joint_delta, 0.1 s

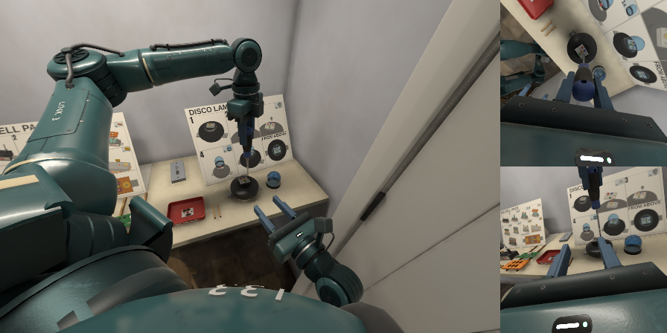R joints 6 9 -50 119 36 -28 -22, 344 154 140, 41 91 0, 91 -41 0, 50. L joints 118 56 -107 97 107 -94 -46, 461 297 237, 0 -1 -100, 100 7 0, 33. Torso joints 407. Base. Head 33 40. Camera 100 47 494, 64 42 -64, 55 -83 0

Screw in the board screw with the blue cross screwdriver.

R501500500499501500500500 L477502526500488490224468 B500500500
